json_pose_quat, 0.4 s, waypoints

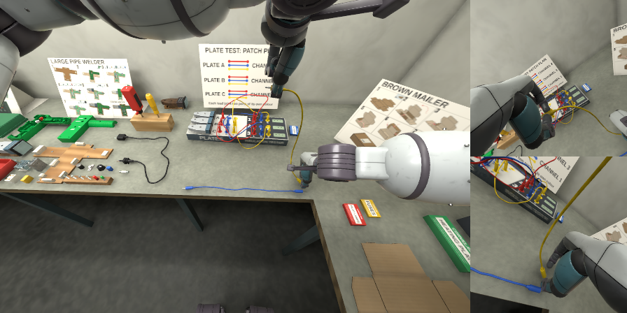R 552 -251 819, -10 -9 -99, 98 -19 -9, 15, tips 21 33 153, 23 83 155, 8 55 93. L 595 -77 1156, 7 4 -100, -100 5 -7, 0, tips 24 -44 132, 28 -68 135, 9 -55 79. Base. Camera 222 3 1353, 63 3 -78, 4 -100 0
{"right": {"position": [0.552, -0.251, 0.819], "rotation": [0.000, 0.769, 0.635, -0.067], "gripper": 0.015, "thumb": [0.021, 0.033, 0.153], "index": [0.023, 0.083, 0.155], "middle": [0.008, 0.055, 0.093]}, "left": {"position": [0.595, -0.077, 1.156], "rotation": [0.040, -0.689, 0.724, -0.010], "gripper": 0.000, "thumb": [0.024, -0.044, 0.132], "index": [0.028, -0.068, 0.135], "middle": [0.009, -0.055, 0.079]}, "base": [0.000, 0.000, 0.000]}

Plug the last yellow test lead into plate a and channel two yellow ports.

{"right": {"position": [0.552, -0.244, 0.814], "rotation": [0.005, 0.772, 0.631, -0.071], "index": [0.023, 0.082, 0.155]}, "left": {"position": [0.595, -0.077, 1.158], "thumb": [0.026, -0.054, 0.127], "index": [0.029, -0.056, 0.128]}}
